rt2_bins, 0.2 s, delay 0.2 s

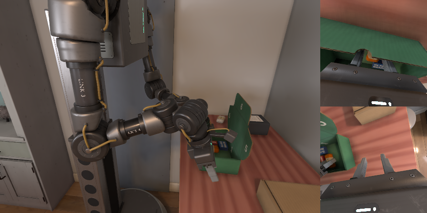R 414 -239 128, 40 8 -91, -3 -99 -10, 40. L 450 34 24, 34 -1 -94, 3 100 0, 49. Base. Camera 305 -663 513, -12 92 -38, 99 14 0

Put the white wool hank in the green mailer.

0 128 128 128 128 128 128 161 128 129 158 128 128 130 141 128 128 128
